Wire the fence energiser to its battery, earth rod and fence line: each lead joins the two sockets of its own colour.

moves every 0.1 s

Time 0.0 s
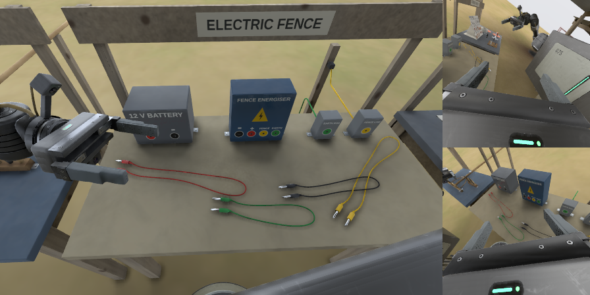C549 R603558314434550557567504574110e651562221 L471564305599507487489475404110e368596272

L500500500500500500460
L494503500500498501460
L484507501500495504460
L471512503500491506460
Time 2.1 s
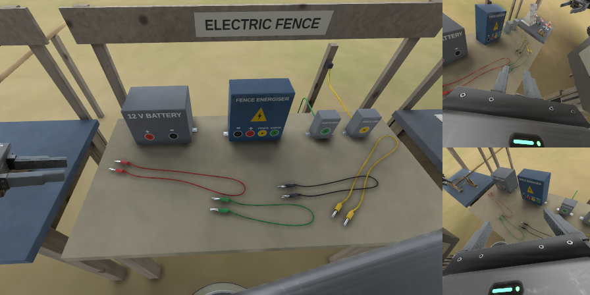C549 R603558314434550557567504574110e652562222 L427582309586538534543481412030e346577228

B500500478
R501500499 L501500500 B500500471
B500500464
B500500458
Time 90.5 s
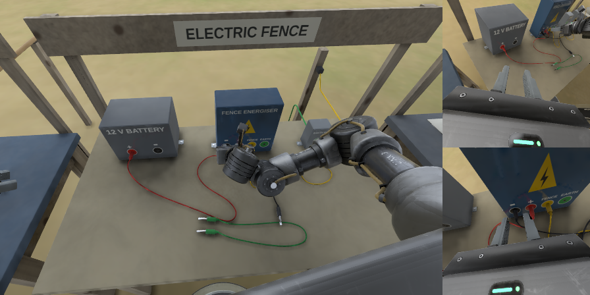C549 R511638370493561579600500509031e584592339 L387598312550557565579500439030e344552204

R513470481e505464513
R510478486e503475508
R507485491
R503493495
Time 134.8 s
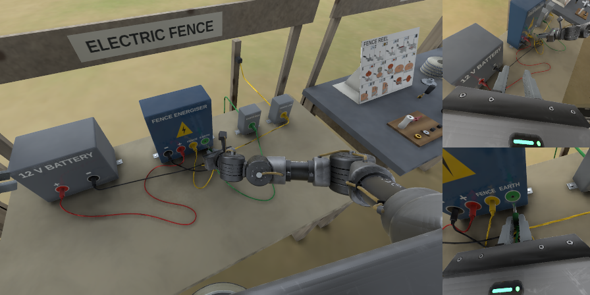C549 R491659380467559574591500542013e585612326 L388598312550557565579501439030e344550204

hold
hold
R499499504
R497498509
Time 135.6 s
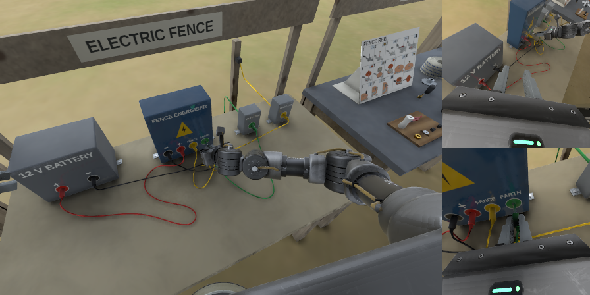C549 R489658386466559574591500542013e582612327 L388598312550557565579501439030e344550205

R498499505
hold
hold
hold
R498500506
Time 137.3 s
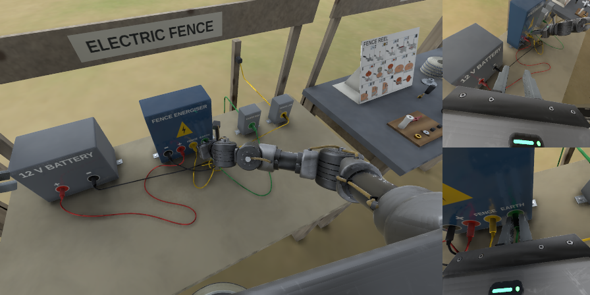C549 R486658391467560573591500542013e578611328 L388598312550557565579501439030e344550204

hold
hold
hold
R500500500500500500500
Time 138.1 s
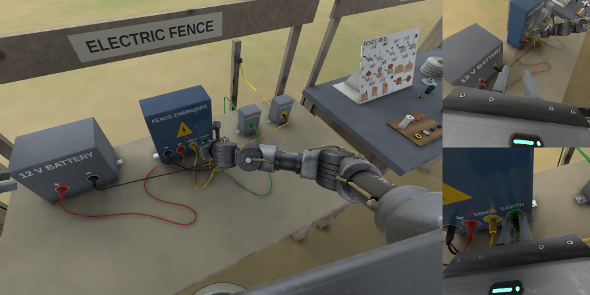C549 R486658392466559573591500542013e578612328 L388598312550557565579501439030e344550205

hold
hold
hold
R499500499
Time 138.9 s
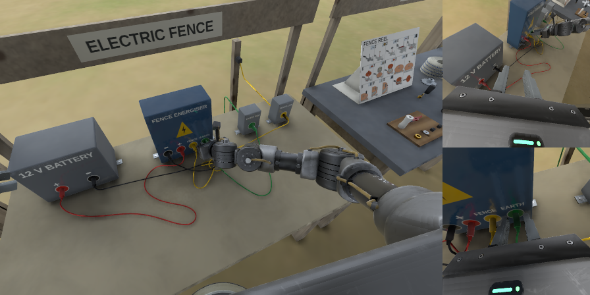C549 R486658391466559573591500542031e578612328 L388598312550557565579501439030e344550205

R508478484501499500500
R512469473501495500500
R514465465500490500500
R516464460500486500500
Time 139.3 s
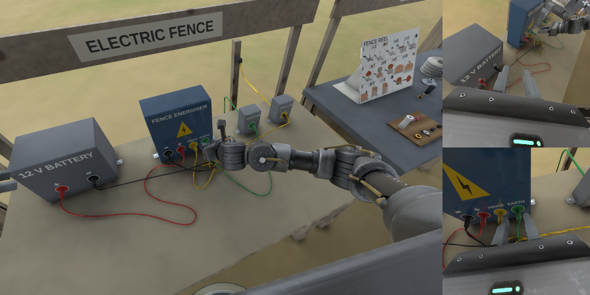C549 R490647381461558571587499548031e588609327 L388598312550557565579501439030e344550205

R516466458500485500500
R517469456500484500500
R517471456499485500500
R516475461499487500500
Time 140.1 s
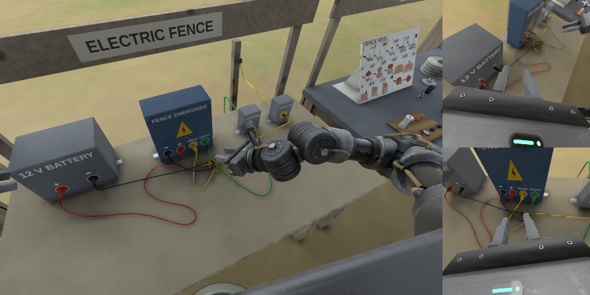C549 R502626352439558554565499576031e609597326 L387598312550557565579501439030e344550205

hold
hold
hold
hold
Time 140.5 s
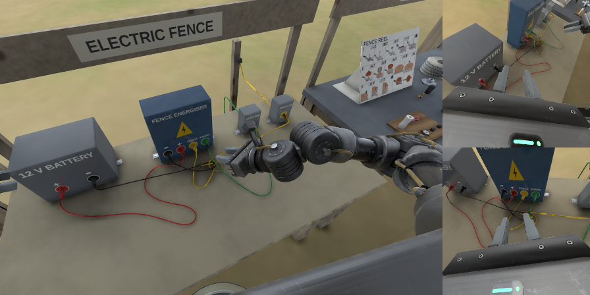C549 R502626351438558553565499576031e610596326 L388598312550557565579501439030e344550204

hold
hold
hold
hold
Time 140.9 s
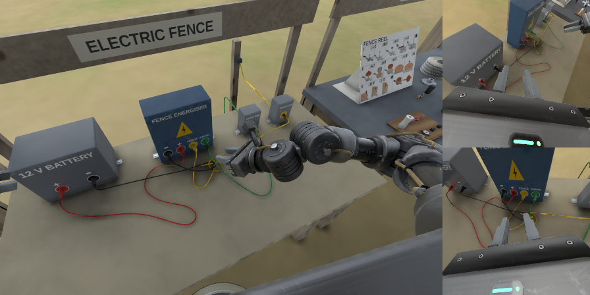C549 R502626351438558553565499576031e610596326 L388598312550557565579501439030e344550205

done
